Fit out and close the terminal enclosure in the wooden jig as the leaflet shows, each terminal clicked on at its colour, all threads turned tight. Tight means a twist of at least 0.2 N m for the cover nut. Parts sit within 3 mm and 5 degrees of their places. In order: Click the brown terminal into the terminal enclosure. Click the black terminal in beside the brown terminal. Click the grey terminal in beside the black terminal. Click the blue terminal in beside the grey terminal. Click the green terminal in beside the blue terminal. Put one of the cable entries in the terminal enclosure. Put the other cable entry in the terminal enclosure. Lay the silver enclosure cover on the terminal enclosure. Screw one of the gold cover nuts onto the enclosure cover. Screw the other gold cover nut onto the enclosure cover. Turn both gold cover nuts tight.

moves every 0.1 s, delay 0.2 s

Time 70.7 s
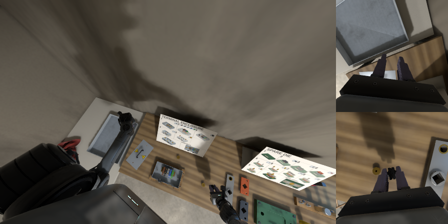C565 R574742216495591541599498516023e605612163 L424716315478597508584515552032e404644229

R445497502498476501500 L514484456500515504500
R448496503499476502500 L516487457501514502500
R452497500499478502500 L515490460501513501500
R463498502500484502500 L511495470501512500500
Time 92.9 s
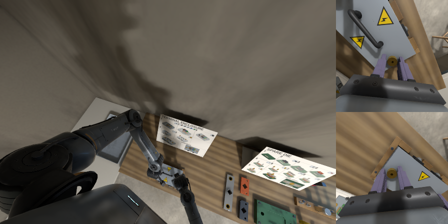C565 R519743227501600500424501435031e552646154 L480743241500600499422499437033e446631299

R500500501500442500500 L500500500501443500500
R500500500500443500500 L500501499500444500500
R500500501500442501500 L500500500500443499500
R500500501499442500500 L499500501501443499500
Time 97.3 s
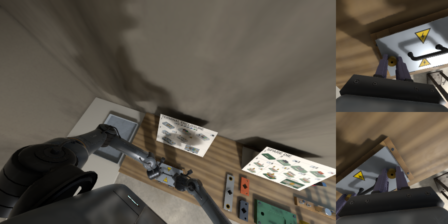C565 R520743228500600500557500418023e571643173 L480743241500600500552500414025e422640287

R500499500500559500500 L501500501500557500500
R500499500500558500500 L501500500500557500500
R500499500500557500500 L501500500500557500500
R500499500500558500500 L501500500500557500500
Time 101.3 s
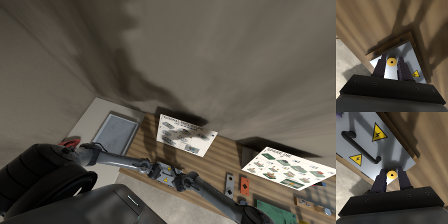C565 R519743228501600500562499578032e581632205 L480743241500600499571500570032e402645258

R500499499500442501500e495483534 L500500500501444500500
R500499499500442500500 L501500499501444500500
R500500500500451500500 L500500499501453500500
R501500500500474500500 L500500500500475500500
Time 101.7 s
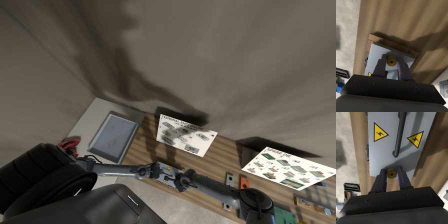C565 R519743228500600501489499599032e579626217 L480743241500600500504500600032e400645246

R500500500499493500500
hold
hold
hold
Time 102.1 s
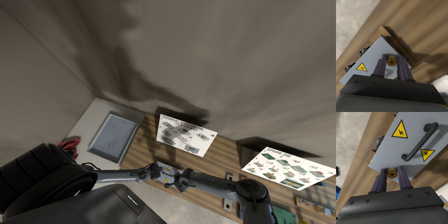C565 R519743228500600500456500590032e576622226 L480743241500600500471500596032e401645238

R500500500500500500468 L500500500500500500468
hold
hold
hold
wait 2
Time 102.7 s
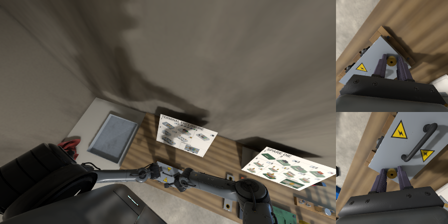C565 R519743227500600500456500590025e576622225 L480743241500600500471500596025e401645238

R500500501501502500500 L500499500500502499500
R500500501501520500500 L500499500500519499500
R500500501500544500500 L500500500500542500500
R500500501500556500500 L501500501500554500500
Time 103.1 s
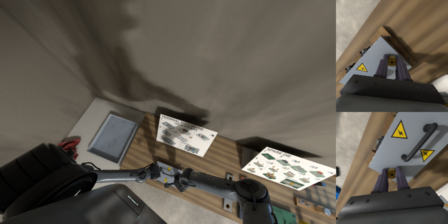C565 R519743227500600500457500590024e576622225 L480743241500600500472500596025e400645238

R500500501500558500500e508519461 L501500501500557500500
R500500501500558500500 L501500501500557500500
R500500501500558500500 L501500501500557500500
R499500501500558500500 L501500500500557500500
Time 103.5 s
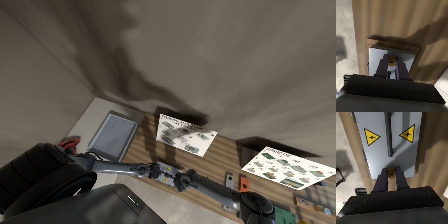C565 R519743228500600500541500591024e581631207 L479743241500600500553500585024e401645256

R500500501500558500500 L501500500500557500500
R500500500500558500500 L501500500500557500500
R500500500501558500500 L501500500500557500500
R500500500501559500500 L500500500500557500500
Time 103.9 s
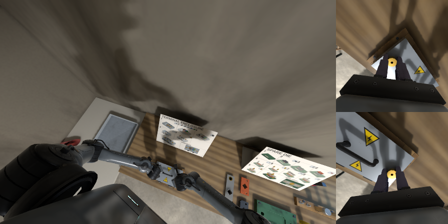C565 R520743228500600500593500536024e580636196 L480743241500600500597500526024e406644267

R500500500500558500500e483513463 L500500500500557500500
R500500500500558500500 L500500501500557500500
R499500500500558500500 L500500501500557500500
R499500500500558500500 L500500501500557500500e529491523
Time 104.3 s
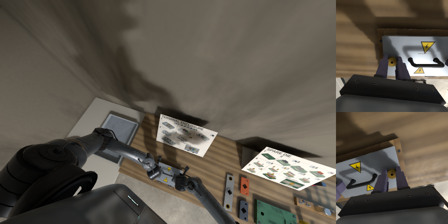C565 R520743228500600500586500450023e575641180 L480743241500600500582500443024e416642281

R499500500500558500500 L500500501500556500500
R499500500500558500500 L500500501500556500500
R499500500500558500500 L500500501500557500500
R499500500500558500500 L500500501500557500500
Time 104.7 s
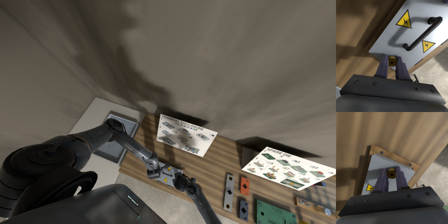C565 R520743228500600500504500400023e562645163 L480743241500600500500500400024e433636294

R499500500500558500500 L500500501500557500500
R499500500500558500500 L500500501500557500500e532487507
R499500500500558500500 L500500501500557500500e526490503
R499500500500558500500 L501500501500557500500
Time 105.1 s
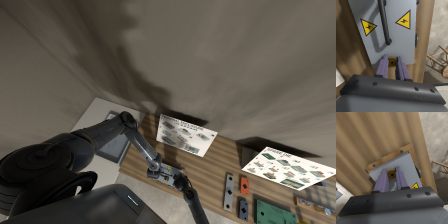C565 R520743227500600500425500434023e549647153 L480743241500600500424500436024e449630299

R499500501500556500500 L501500501500555500500
R499500500500538500500 L501500502501537500500
R499500500500515500500 L501500502501515500500
hold
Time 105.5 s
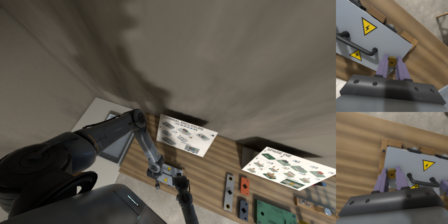C565 R520744227500600500401500512023e536647149 L479743241500600500401500511024e463625300

hold
R500500500500500500500 L500500500500500500500
hold
hold
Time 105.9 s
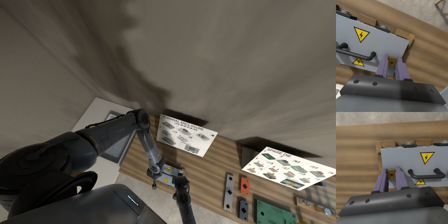C565 R519743227500600500402500518023e536647149 L479743241500600500402500518024e463624300

hold
R500500500500499500510 L500500500500499500510
R500500500500499500509 L500500500500499500509
hold
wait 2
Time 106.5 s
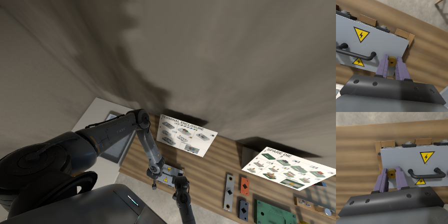C565 R519744227500600500402500520023e536647149 L479743241500600500402500518029e463624300

hold
R499500502500493500500 L500500500500494500500
R500500501500471500500 L501500500501473500500
R500500501501451500500 L501499501501452500500
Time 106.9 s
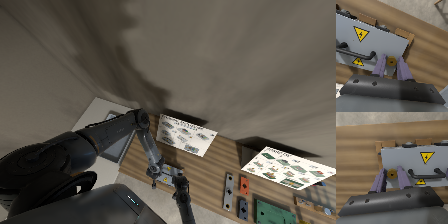C565 R519744227500600500402500518032e536647149 L479743241500600500401500517033e463625300

R500499500500442500500 L501500501500443500500
R500500501500441501500 L500500501500442500500
R500500501500442501500 L500500500500442500500
R500500500500442500500 L500500499500442499500e457515488
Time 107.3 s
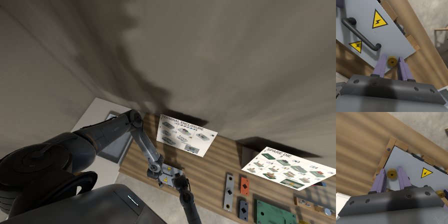C565 R519743227500600500415500448032e550647153 L480743241499600500414500448033e447631299

R500500500500442500500 L500500500500442499500
R500500500499442500500 L499500501500443500500
R500500501499442500500 L501500500500442500500
R501500501500442500500 L500501500501442500500
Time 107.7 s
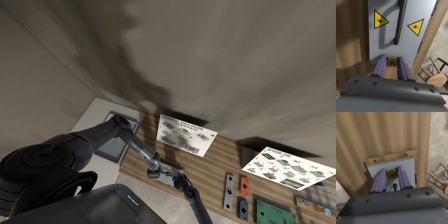C565 R519743227500600500487500401032e564645164 L479743241500600499486499401033e429637292

R500500500500442501500 L500500499501443500500
R500500500499442501500 L500500499500442499500
R499500501499443500500 L500500500500442499500
R499500501500442500500 L500500500501443500500e473506468
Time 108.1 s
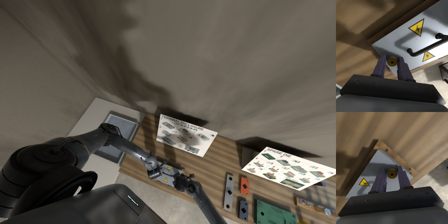C565 R520743228500600500561500421032e572643174 L480743241499600500559500419033e419641284

R499500500500442500500 L500500500501443500500
R500500499500442500500 L500500499500442500500
R499500501499442500500 L500500500500443500500
R500500500499442500500e505487534 L501500500501443500500
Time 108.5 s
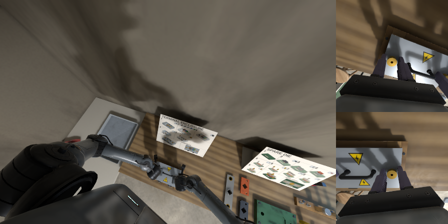C565 R520744228501600500600499508032e580636194 L480743241500600500600500506033e405644266

R499500500500443501500 L501500500501443499500
R499499499500442501500 L501500499501442499500
R500499500500442500500 L500499499500442500500
R500500500500442500500 L500499500500443500500
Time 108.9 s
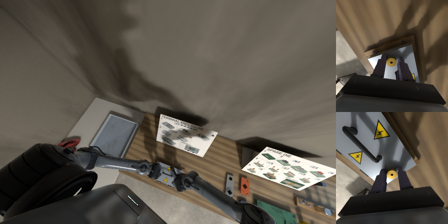C565 R519744228500600501557500582032e581630209 L480743241500600500559500581033e400645251

R500500500499442500500 L500500500501443500500
R500500500499447500500 L500500500501448500500
R501500500500469500500 L500500500501470500500
L500500500500491500500
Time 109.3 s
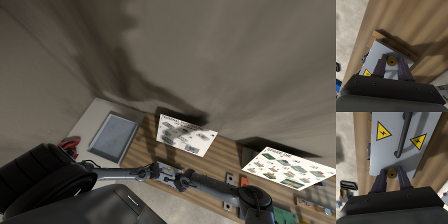C565 R519743228500600500473500596032e576622225 L480743241500600500475500597033e401644235

R500500500500499500500
hold
L501500500
hold
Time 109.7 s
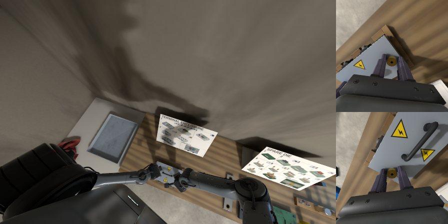C565 R519743228500600500456500590032e576621227 L479743241500600500459500591033e401644233

R500500500500500500468 L500500500500500500468
hold
hold
hold
hold
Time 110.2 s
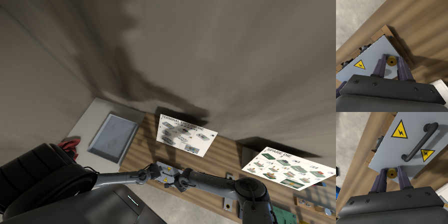C565 R519743228500600500456500590032e576621227 L479743241500600500459500591033e401644233

hold
R500500500500501500500
R500500500500516500500 L500500500500515500500
R499500500500539500500e510514473 L501500500500539500500
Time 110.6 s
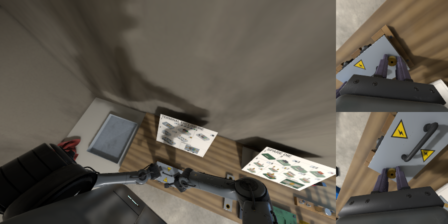C565 R519743228500600500456500590024e576621227 L479743241500600500459500591025e401644233

R499500501500554500500 L501500500500554500500
R499500501500559500500 L501500500500558500500
R499500501500559500500 L501500500500559500500
R499500501500558500500 L501500500500559499500
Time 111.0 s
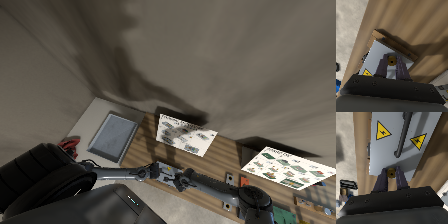C565 R519744228500600500515500599024e580628213 L480743241500600500518500598025e400645247

R500500501501558500500 L501500501500559499500
R500500501501559500500 L501500501500559500500
R500500501500559500500 L501500501500559500500
R500500501500558500500 L500500500500558500500e517497532
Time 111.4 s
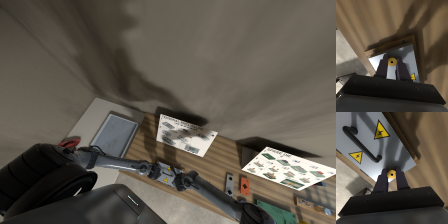C565 R519744228501600500580500560024e581633202 L480743241500600500582500558024e402644260

R500500500501558500500 L500500500500558500500
R500500500501559500500e486512461 L500500500500559500500
R500500500500558500500 L500500500500558500500
R500500500500558500500 L500500500500558500500
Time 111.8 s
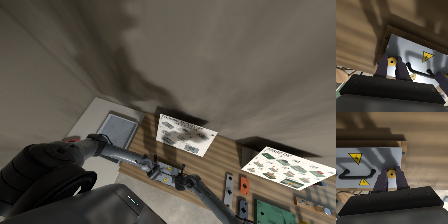C565 R520744228500600500593500464024e576641181 L480743241500600500593500463024e413642278

R500500500500558500500 L500500500500558500500
R500500500500558500500 L500500500500558500500
R499500500500558500500 L500500501500558500500e532490520
R499500500500558500500 L500500501500558500500
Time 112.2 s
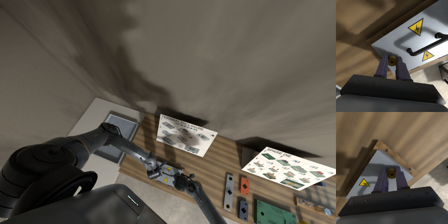C565 R520744228500600500541500409023e569644170 L480743241500600500540500408024e423640287

R499500500500558500500 L501500501500558500500
R499500500500558500500 L501500501500557501500
R499500500500558500500 L501500501500558500500
R499500500500558500500 L501500501500558500500
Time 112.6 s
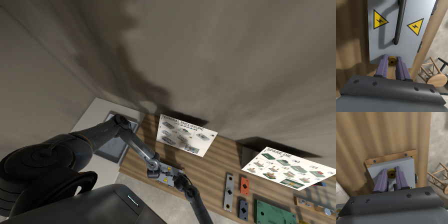C565 R520744228500600500445500416023e554647156 L479743241500600500445500417024e442633298

R499500500500558500500 L501500500500558500500e541485503
R499500500500557500500 L501500500500557500500
R499500500500543500500 L501500500500542500500
R499500500500519500500 L501500500500519500500
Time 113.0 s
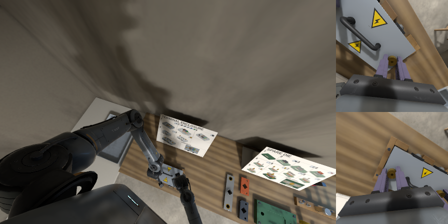C565 R520744227500600500401500490023e540647150 L479743241500600500401500490024e461626300

hold
hold
R499500500500499500510 L501500500500499500510
R499500500500499500509 L501500500500499500509
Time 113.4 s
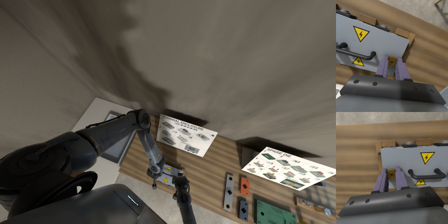C565 R520744227500600500402500518023e536647149 L479743241500600500402500518024e464624299

hold
hold
hold
hold
R500499501501494500500 L500500499500494500500
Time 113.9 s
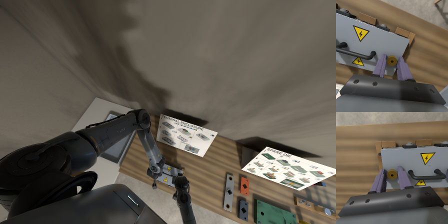C565 R519744227500600500402500518032e536647149 L480743242500600500402500518033e464624299

R500500501501473500500 L500500499500473500500
R500500501500453500500 L500500499500453500500
R500500500500445500500 L500500500500445500500
R500500500500443500500 L500500500501443500500e456517495
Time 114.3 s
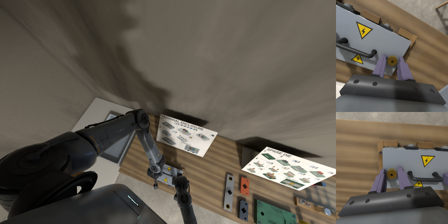C565 R519744227500600500400500491032e543647151 L480743241499600500400499490033e457627300

R501500500499443500500 L500500500501443500500
R501500500499443500500 L499500500500444500500
R500500501500444501500 L500500501500444499500
R500500500500444501500 L500500500501443499500
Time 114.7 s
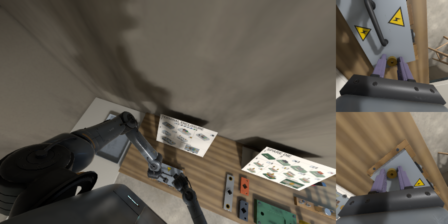C565 R520744227501600500443500418032e557646158 L479743241499600500443499418033e439634296

R499500500500444500500 L500500500501444500500
R500500500499444500500 L500500499500444500500
R500500501499444500500 L501500500500444499500e467510475
R500500501500444501500 L500500500501444499500
